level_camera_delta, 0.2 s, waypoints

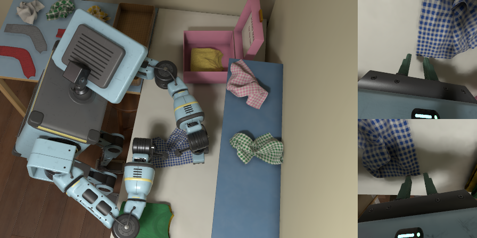R -151 1566 550, 0 100 2, 9 2 -100, 32. L 68 1562 577, 2 100 3, -8 -3 100, 32. Base. Camera 2399, -1 90 44, 100 1 0

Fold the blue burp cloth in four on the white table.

R505517499500500500500 L499518500500500500500 B500500500
